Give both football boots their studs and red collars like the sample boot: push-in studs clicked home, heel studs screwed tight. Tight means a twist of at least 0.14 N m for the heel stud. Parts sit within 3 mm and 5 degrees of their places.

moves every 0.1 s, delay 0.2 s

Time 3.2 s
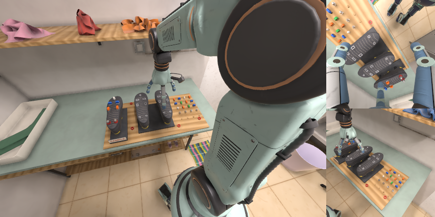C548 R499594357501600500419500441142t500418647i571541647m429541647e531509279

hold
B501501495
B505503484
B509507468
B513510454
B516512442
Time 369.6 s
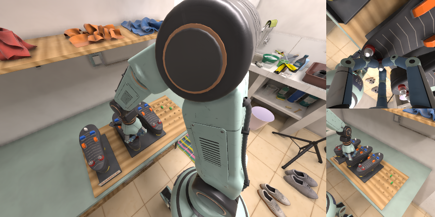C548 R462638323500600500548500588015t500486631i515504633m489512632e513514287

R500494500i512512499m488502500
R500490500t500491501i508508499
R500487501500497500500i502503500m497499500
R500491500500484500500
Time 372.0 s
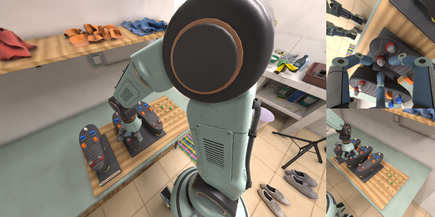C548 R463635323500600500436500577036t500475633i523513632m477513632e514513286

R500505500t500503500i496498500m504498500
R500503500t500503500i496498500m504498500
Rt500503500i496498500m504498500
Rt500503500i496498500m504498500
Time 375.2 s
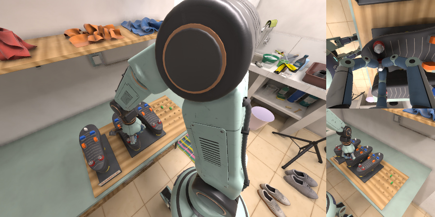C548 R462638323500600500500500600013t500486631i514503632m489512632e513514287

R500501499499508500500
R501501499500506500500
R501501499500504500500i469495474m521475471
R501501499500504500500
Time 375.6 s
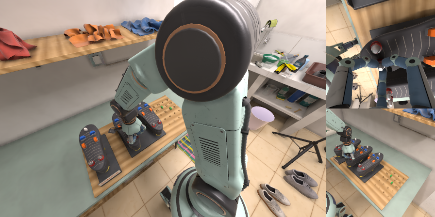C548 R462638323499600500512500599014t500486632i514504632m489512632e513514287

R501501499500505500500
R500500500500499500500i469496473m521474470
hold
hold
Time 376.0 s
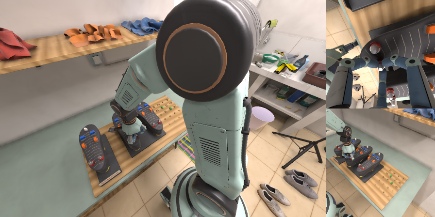C548 R462638323499600500513500599013t500486632i513505632m489512633e513514287

Ri472492474m521475470
hold
Rt500514490i479492483m520483479
R500500499t500504497i493498496m507495495
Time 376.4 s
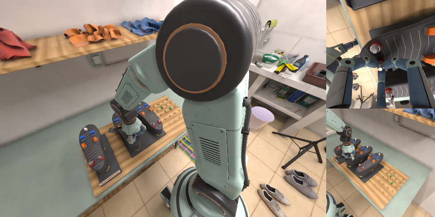C548 R462638323499600500512500599013t500486632i511508632m487508632e513514287

Rt500499500i501500500m500502500
R500499499t500496500i503501500m498504500
R500499500t500494500i505503500m496504500
R500497500t500485500i514507500m487507500
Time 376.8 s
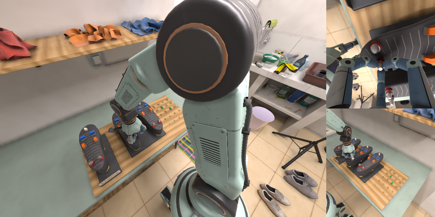C548 R462637323499600500513500599015t500485632i512509632m487510633e514514287

R500494500t500488500i512506500m489504500
R500490500t500492501i509503501
R501486501m497500500
R507485505500502500500
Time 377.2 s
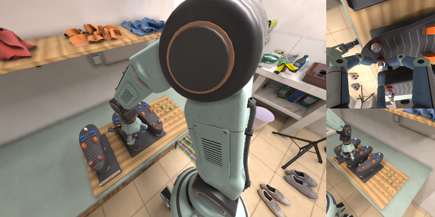C548 R462635323499600500513500599041t500471632i524515632m476515633e515513286

R515487511500504500500
R525491518500506500500
R532495524500507499500
R536499527500507499500
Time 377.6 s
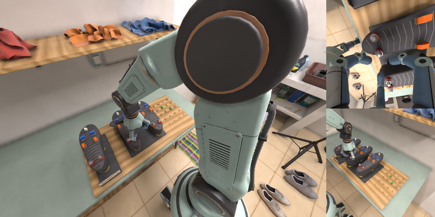C548 R469629327499600500519500598043t500470633i525514633m475515633e521511284

R535503526500507499500
R529507521500506499500
R520510515501505499500
R511510509501504499500
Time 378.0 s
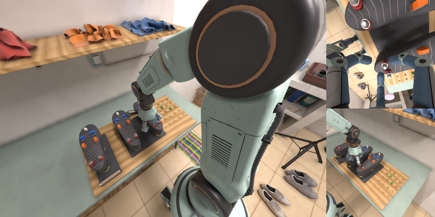C548 R483630338499600499529501596043t500470633i525514633m475515633e523511285

R504507503
R501503500500501500500
R500501500
hold
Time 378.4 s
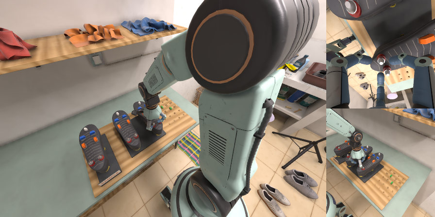C548 R487633340500600499532501595043t500470633i525514633m475515633e523511287

hold
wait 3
R499504500t500507500i495498500m504497500
R498509500
R498510500i495497500m504497500
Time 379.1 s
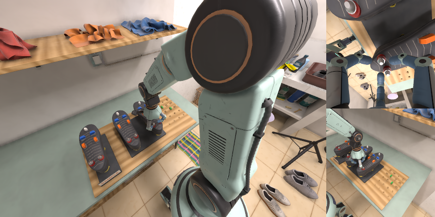C548 R486633340500600500533500595042t500471633i525514633m475515633e522512288

R499509500t500503500i495497500m505497500
R500506500t500503500i495497500m505498500
R501503500i495497500m505498500
Rt500503500i495497500m505497500
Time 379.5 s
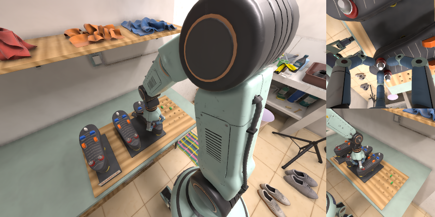C548 R486637340500600499533501595029t500478633i519511633m480511633e521513290

Rt500504500i495497500m504497500
Rt500504500i495497500m504497500
Rt500505499i499499499m500500499
Rt500505499i500500499m500500499
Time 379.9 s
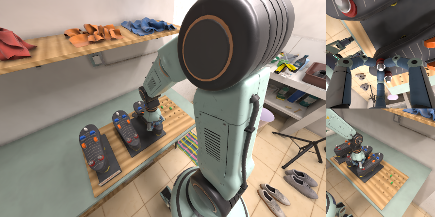C548 R486638340500600499533501595018t500482633i514508633m485509633e521513290

R500501500500501500500t500505499
R500500500500504500500t500503497i493496495m507496496
R500500500500508500500t500510492i482489486m518490487
R500500500500510500500t500516486i475485477m525486478
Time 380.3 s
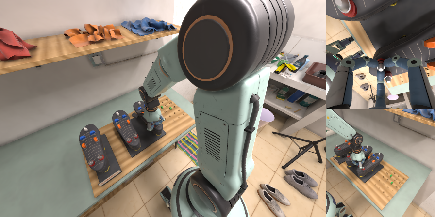C548 R486638340500600499534501594016t500486633i514508633m485509633e521513290

R500500500500511500500t500513490i479489483m520489483
R500500500500511500500t500514489i478489481m521488482
R500500500500511500500t500516487i476487478m523487479
R500500500500510500500t500518486i474486475m525486476
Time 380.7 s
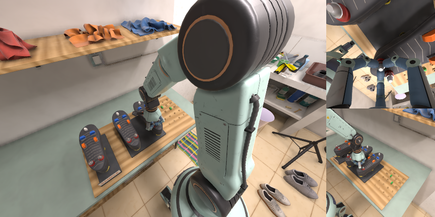C548 R486638340500600500548501588013t500487632i513507632m486508632e521513290

R500500500500510500500t500518485i473486473m526485474
R500500500500510500500
R500500500500511500500
R500500499500511500500
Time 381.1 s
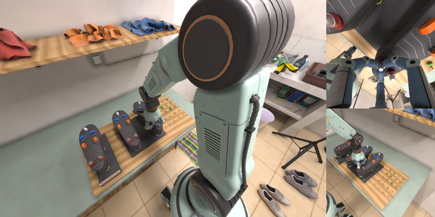C548 R486638340500600500561501579013t500487632i513507632m486508632e521513290

R500500499500510500500
R500500500500510499500
R500500500500511499500
R500500499500511500500
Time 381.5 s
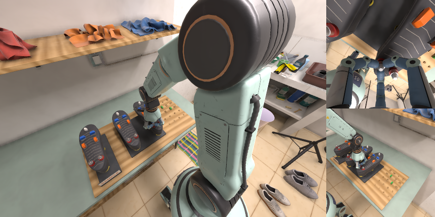C548 R486638340500600500573500569013t500487632i513507632m487508632e521513290

R500500499500510500500
R500500499500508500500
R500500499500505500500
R500500500500504500500
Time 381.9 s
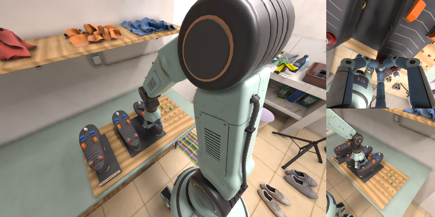C548 R486638340500600500582500557013t500487632i513507632m487508632e521513290

R500500500500504500500
R500500500500504500500
R500500499499504500500
R500500499499504500500
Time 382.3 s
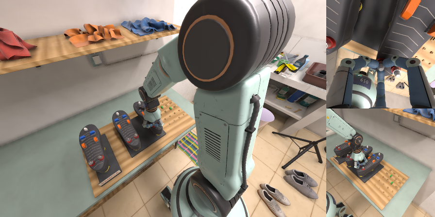C548 R486638340500600500585500552013t500487632i513506632m487508632e521513290

R500500500500504500500
R500500500500504500500i471487473
R500500500500504500500
R500500500500504500500
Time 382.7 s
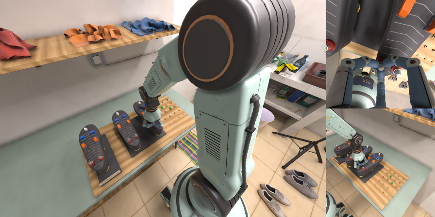C548 R486638340500600500588500548013t500487632i514506633m487508632e521513290

R500500499500505500500
R500500499500507500500
R500500500499509500500
R500500500499508500500i470489472
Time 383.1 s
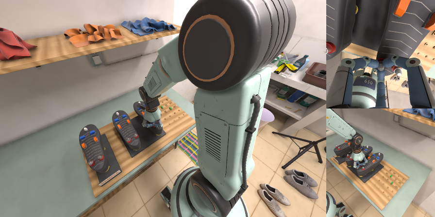C548 R486638340500600500591500542013t500487632i514506633m488509632e521513290

R500501500500506500500
R500501499500505500500
R500501499500504500500
R500501500499504500500m524482473
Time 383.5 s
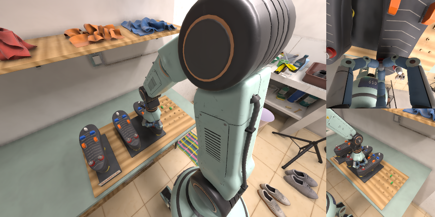C548 R486638340500600500594500533013t500487632i514506633m488510633e521513290

R500501500499505500500
R500501499500507500500
R500501499500509500500
R500501499500511499500i469491472m524481473
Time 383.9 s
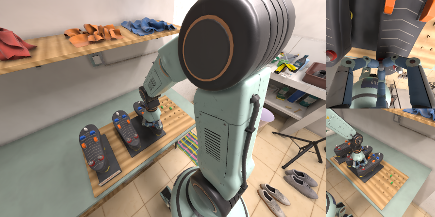C548 R486638340499600500596501527013t500487632i514505633m488510633e521513290

R500501499500511499500
R500501499499511500500
R500501499499511500500i468493472m523479473
hold
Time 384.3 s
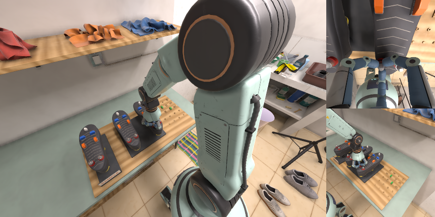C548 R486638340500600500599500512013t500487632i515504633m489511633e521513290

R500501499500502500500
Rt501518485i467494471m522478472
hold
Rt500514489i473493477m520483479
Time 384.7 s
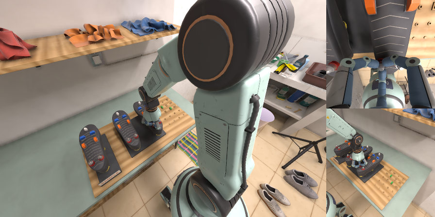C548 R486638340500600500600500505013t500487632i514505633m489511632e521513290

R500500499t500505497i490497495m507493495
R500499499t500499500i501500500m499500500
Rt500497500i503501500m497502500
R500499499t500494500i504503500m495503500
R500497500t500484500i512510499m486506499
R500495500t500487501i511511499m488503500
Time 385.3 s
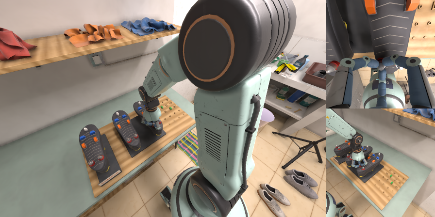C548 R486637340500600500600500504017t500485632i517505633m488512633e521513290

R500490500i507507500m491501500
R500487500500498500500i501503500
R500490500500485500500m499499500
R500496500500469500500
